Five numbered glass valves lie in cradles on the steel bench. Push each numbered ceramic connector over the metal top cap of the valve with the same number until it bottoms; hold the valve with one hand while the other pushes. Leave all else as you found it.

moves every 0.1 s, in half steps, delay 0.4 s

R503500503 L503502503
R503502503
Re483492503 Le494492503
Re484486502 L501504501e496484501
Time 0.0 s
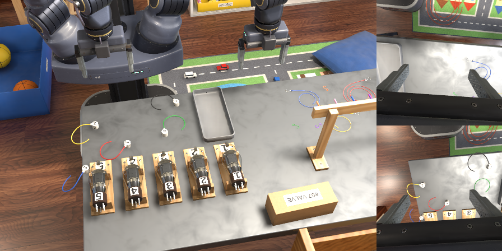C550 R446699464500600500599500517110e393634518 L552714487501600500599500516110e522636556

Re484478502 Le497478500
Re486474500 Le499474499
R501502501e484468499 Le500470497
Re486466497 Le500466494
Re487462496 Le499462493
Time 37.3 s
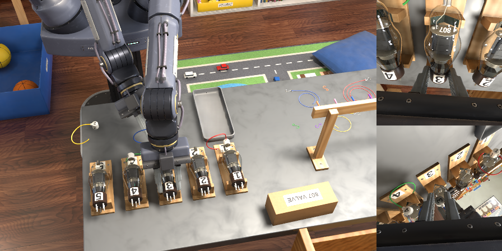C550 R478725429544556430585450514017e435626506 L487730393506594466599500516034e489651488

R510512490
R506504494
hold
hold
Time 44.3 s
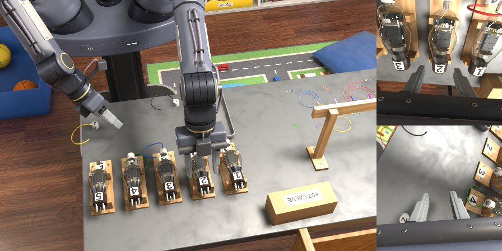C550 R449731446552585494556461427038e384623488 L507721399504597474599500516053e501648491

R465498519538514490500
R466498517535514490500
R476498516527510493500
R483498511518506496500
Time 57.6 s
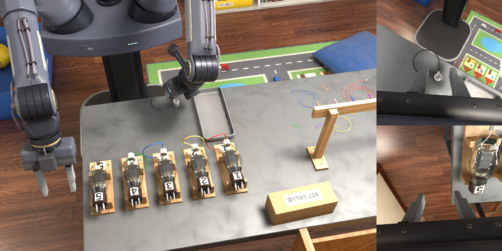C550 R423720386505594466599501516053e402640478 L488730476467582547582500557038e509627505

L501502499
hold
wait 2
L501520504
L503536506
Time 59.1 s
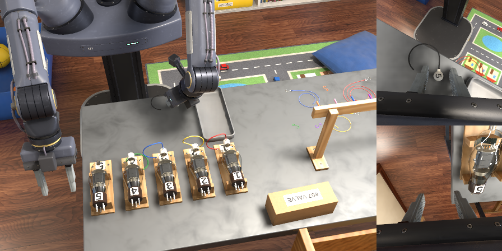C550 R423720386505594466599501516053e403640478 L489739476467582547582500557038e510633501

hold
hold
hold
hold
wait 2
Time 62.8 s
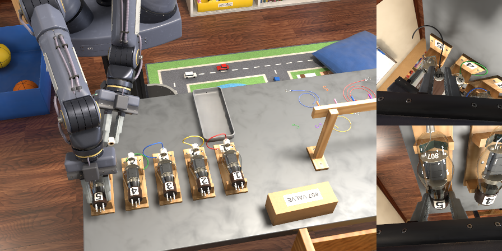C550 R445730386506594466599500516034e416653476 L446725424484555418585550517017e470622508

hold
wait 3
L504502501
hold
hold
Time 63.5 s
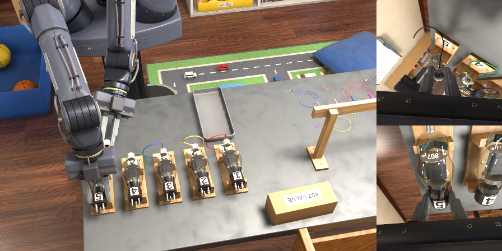C550 R445730386506594466599500516034e416653476 L445724423485550415586550514017e465625506

hold
L491514497
L480526489
L472534483
L472532483
L483524486
L494512486
hold
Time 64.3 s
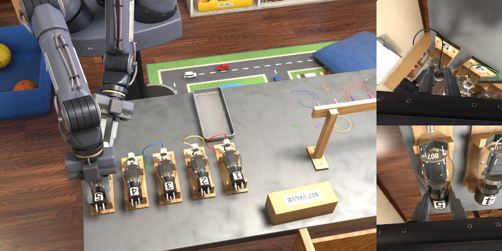C550 R445730386506594466599500516034e416653476 L443727421485550415585550514017e463627505

hold
hold
hold
hold
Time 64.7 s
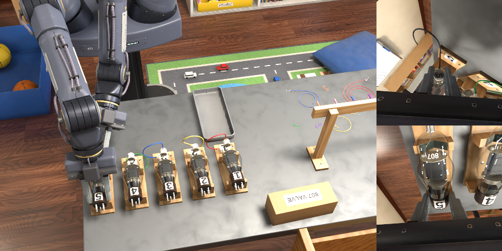C550 R445730386506594466599500516034e416653476 L439731418485550415586550514017e459632503

L506502497
L506502494
L506502491
L504500493
hold
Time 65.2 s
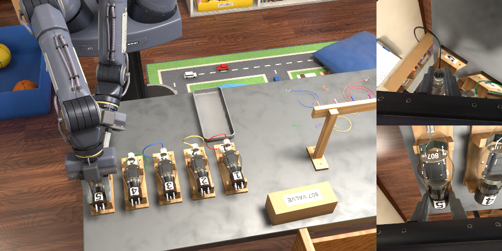C550 R445730386506594466599500516034e416653476 L439732417485550415586550514017e459633502

hold
hold
hold
R501502504 L504502496
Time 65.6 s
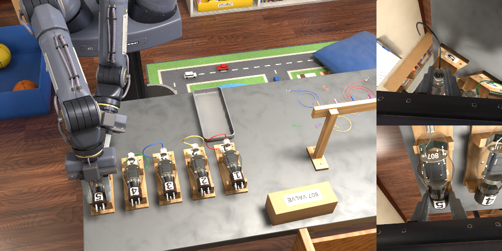C550 R445730386506594466599500516034e416653476 L439732416485550415586550514017e460633502

R500502506 L506502491
R500502508 L507502490
R500504511 L507500487
R500506514 L507500484
R500506517 L505500483
L507500484
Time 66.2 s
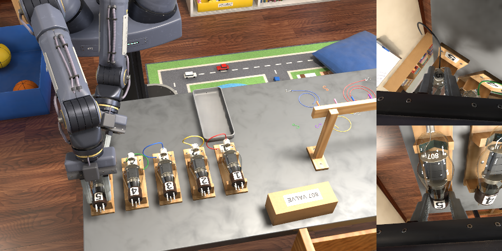C550 R445730386506594466599500516034e416653476 L439732415485550415586550514017e460633501

hold
R500506511 L506500491
R500506508 L504500496
R501504504 L503500500
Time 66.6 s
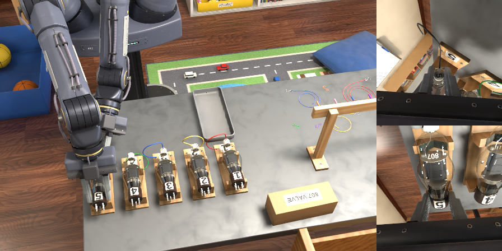C550 R445730386506593464599500516034e416651477 L439732414485551415586550514017e461634501

R503502500 L501500504
L503500506
R501500499
L503502506
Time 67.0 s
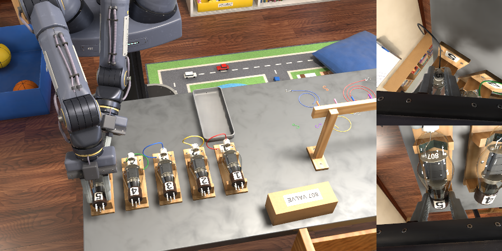C550 R445730386506593465599500516034e416652476 L439732414485551415586550514017e461634501

hold
R501500499499500499519 L503502506500500500517
hold
hold
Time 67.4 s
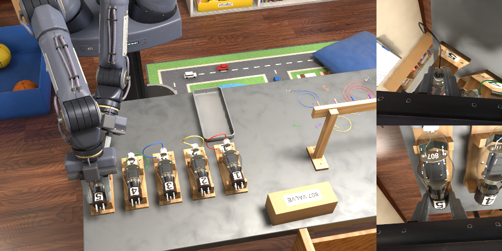C550 R445730386505594467599500516034e416654476 L439731414485550415586550514017e460634501

R501500501499500501500
hold
hold
hold
hold
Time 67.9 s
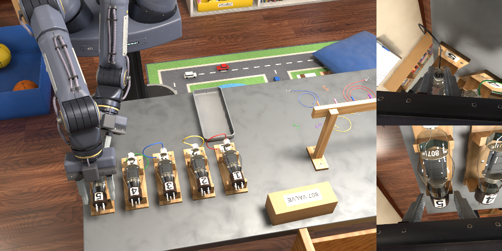C550 R445730386506594467599499516053e415654476 L439732414485550415586550514022e460634501

R501482507 L500496523e466496517
R497462514 L499486544
R480436523 L509462565500500500500
R461422526 L526440573
R442420525 L540428573
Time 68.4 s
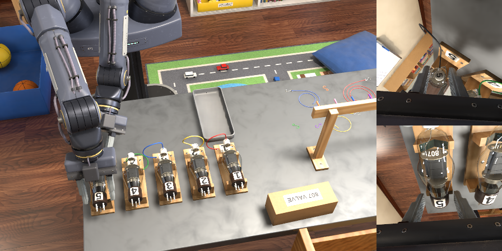C550 R445730386506594466599500516053e416654476 L439732414485550415586550514034e460634501

R435428520 L544428566
R445448516 L539444549
R462464510 L529462534
R483484506 L516482518
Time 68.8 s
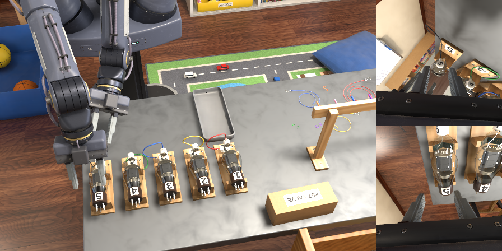C550 R439716390506594466599500516053e412642480 L442723427485550415585550514034e461625508

hold
hold
hold
hold
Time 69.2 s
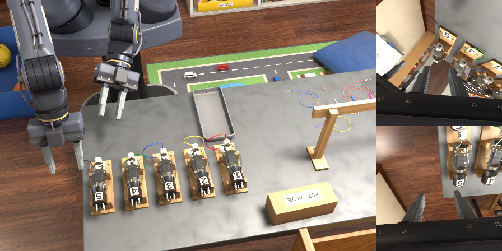C550 R429706392506594466599500516053e404631484 L448712437485550415586550514034e469613519

hold
hold
hold
hold
hold
R500500503
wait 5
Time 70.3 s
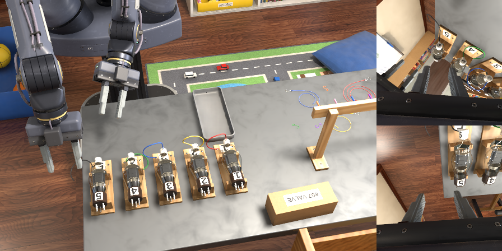C550 R429706392506594466599500516053e404630484 L448712437485550415586550514034e469612519

hold
hold
hold
hold
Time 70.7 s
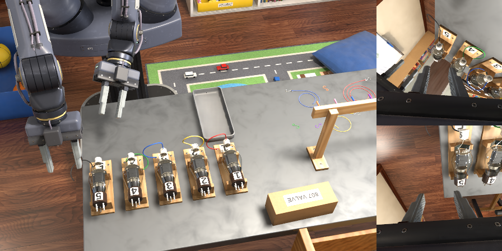C550 R429706392506594466599500516053e404630484 L448712437485550415586550514034e469612519

done
